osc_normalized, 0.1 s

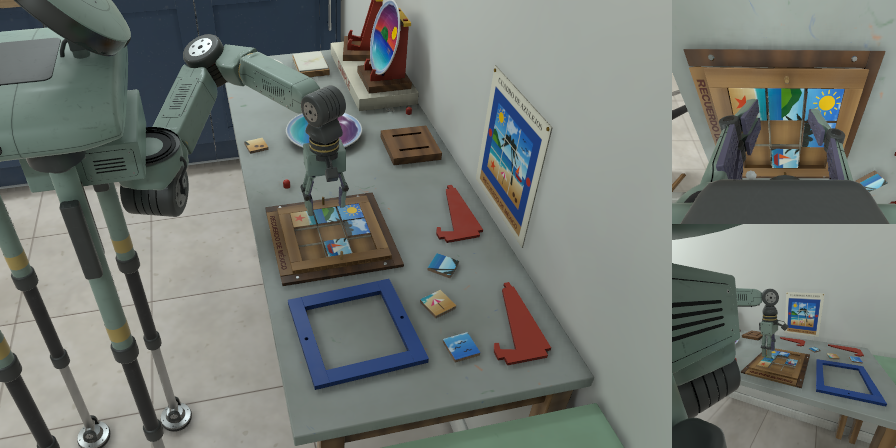R 583 15 60, 0 0 -100, 100 0 0, 63. Base. Camera 361 -1109 959, 16 75 -64, 98 -22 0

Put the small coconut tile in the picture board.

[-0.044, 0.136, 0.035, 0.003, -0.002, 0.010, -0.05, 0.000, 0.000, 0.000]
